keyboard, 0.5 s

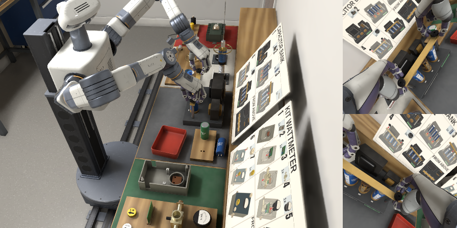R 32 841 954, -1 100 0, 98 1 -18, 30, tips 16 24 124, 23 70 125, 6 70 126, -10 40 66, -22 39 60. L 71 841 1151, 0 100 1, -81 -1 58, 30, tips 16 -25 124, 23 -69 125, 6 -70 125, -10 -41 66, -21 -39 60. Base. Camera 986, -5 69 72, 100 7 0

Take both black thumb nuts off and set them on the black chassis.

R> r1 s1 e50 x1 L> r1 e48 x1
